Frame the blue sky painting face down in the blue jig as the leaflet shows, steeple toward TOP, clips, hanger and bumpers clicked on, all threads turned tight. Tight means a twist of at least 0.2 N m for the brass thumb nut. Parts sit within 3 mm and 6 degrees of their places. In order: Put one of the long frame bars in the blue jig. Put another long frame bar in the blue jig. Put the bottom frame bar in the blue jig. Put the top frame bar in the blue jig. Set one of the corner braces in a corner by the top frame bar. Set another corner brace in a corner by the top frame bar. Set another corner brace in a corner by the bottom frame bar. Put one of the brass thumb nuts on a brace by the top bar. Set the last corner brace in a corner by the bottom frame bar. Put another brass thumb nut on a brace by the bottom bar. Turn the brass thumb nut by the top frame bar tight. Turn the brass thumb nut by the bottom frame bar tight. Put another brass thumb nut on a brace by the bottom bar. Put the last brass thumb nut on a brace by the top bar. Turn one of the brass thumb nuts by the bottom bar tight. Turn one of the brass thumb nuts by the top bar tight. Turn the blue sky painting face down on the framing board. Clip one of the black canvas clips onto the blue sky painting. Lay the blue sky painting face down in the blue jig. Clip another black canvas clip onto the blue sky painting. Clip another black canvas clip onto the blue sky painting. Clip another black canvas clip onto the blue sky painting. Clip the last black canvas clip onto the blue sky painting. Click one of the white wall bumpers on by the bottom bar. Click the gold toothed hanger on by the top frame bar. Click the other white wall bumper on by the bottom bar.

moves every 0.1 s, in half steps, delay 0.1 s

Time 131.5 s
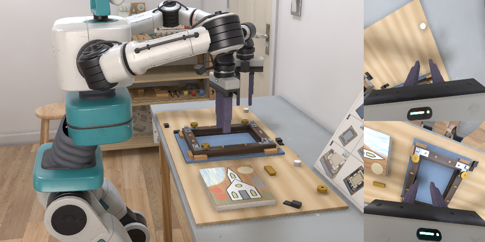C520 R534629572499600500459499591038e525543501 L557628638500600500599500489032e490547670

R575500406499402499500e483518428
R575500406499402499500e482520435
R575500406499402499500e482518444
R574500407499402499500e482518452
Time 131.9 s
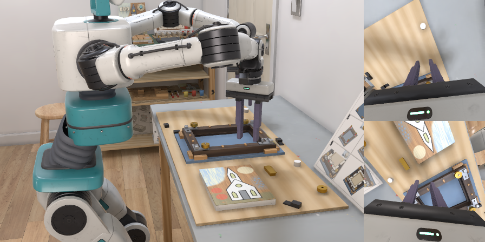C520 R550629551499600500408499540038e521547485 L557628638500600500599500489032e490547670

R572500408499404499500e482516458
R572500411500406500500e487512470
R572500411500406500500
R571500413499406499500
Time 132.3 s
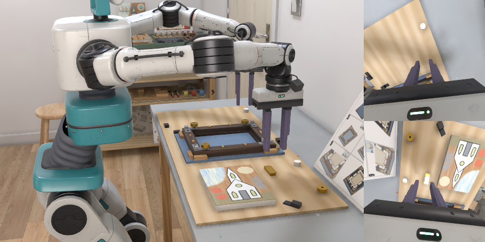C520 R566629531499600500405499470038e517550476 L557628638500600500599500489032e490547670

R571500413499408499500
R571500410499408499500
R568506416499410499500
R562512424499414499500
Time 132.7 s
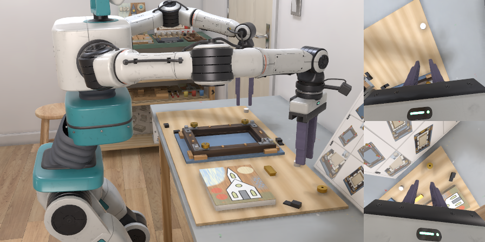C520 R582629511500600500445500416038e517554473 L557628638500600500599500489032e490547670

R543524447499440499500
R521536476500474497500
R507534496
R503524500
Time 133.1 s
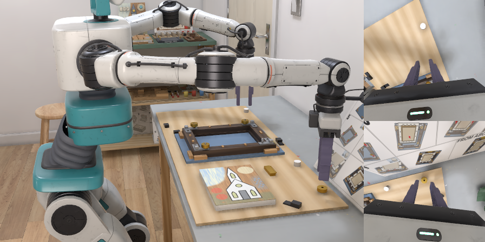C520 R589635501500600500478500402038e519558476 L557628638500600500599500489032e490547670

R499514501
hold
hold
hold
hold
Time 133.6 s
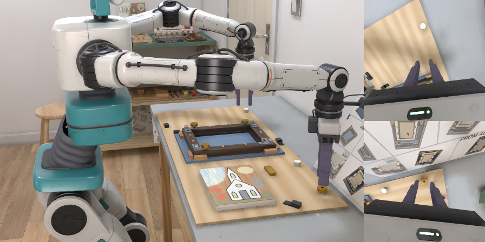C520 R589637502501600500478500403038e519560476 L557628638500600500599500489032e490547670

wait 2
R503514500499500501500 L486500489
R504530501 L469500475500502500500
R501532501 L447500460500506500500
R500522500 L428500445500508500500
